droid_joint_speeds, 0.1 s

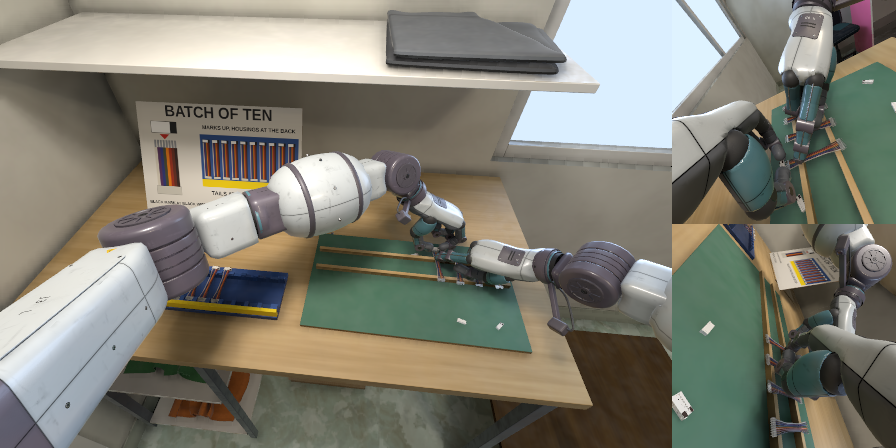R joints 55 73 -58 114 57 -20 -18, 649 -321 18, 44 -4 -90, 51 83 21, 0, tips 44 96 117, 38 141 148, 8 49 80. L joints 89 9 -80 72 86 -53 -31, 713 -244 20, -5 -5 -100, -8 100 -4, 4, tips 24 -40 133, 27 -73 135, 9 -56 79. Torso joints 469. Base. Head 0 46. Camera 200 0 631, 70 0 -71, 0 -100 0

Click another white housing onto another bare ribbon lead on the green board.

[0.00, -0.01, 0.00, -0.02, 0.01, 0.00, -0.02, 1.00, 0.000, 0.000, 0.000, 0.007, -0.014, 0.000, 0.000, 0.000, 0.000, 0.00, 0.00, 0.00, 0.00, 0.00, 0.00, -0.01, 1.00, 0.000, 0.000, 0.000, 0.000, 0.000, 0.000, 0.000, 0.000, 0.000, -0.001, 0.000, 0.000, 0.00, 0.00, 0.00]
